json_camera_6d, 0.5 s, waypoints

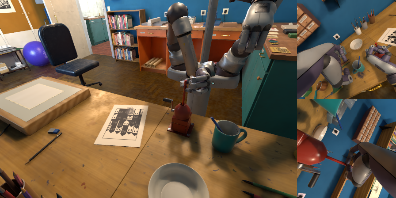R 126 -38 542, -93 23 -30, 36 31 -88, 0, tips 12 42 114, 24 56 113, 5 32 79, -11 28 71. L 304 -141 473, 5 83 55, 45 -51 73, 6, tips 17 -31 113, 25 -71 114, 6 -36 98, -11 -30 88. Camera 1240, -5 -83 -55
{"right": {"position": [0.126, -0.038, 0.542], "rotation": [0.115, 0.922, 0.371, 0.360, 0.309, -0.880], "gripper": 0.000, "thumb": [0.012, 0.042, 0.114], "index": [0.024, 0.056, 0.113], "middle": [0.005, 0.032, 0.079], "ring": [-0.011, 0.028, 0.071]}, "left": {"position": [0.304, -0.141, 0.473], "rotation": [-0.889, -0.216, 0.404, 0.455, -0.513, 0.728], "gripper": 0.006, "thumb": [0.017, -0.031, 0.113], "index": [0.025, -0.071, 0.114], "middle": [0.006, -0.036, 0.098], "ring": [-0.011, -0.030, 0.088]}}

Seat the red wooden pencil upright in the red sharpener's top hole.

{"right": {"position": [0.126, -0.036, 0.544], "rotation": [0.109, 0.920, 0.376, 0.362, 0.316, -0.877], "gripper": 0.000, "thumb": [0.013, 0.035, 0.114], "index": [0.025, 0.065, 0.113], "middle": [0.005, 0.032, 0.082], "ring": [-0.011, 0.028, 0.074]}, "left": {"position": [0.304, -0.141, 0.473], "rotation": [-0.889, -0.215, 0.404, 0.455, -0.514, 0.728], "gripper": 0.006, "thumb": [0.017, -0.031, 0.113], "index": [0.025, -0.071, 0.114], "middle": [0.005, -0.036, 0.098], "ring": [-0.011, -0.030, 0.087]}}
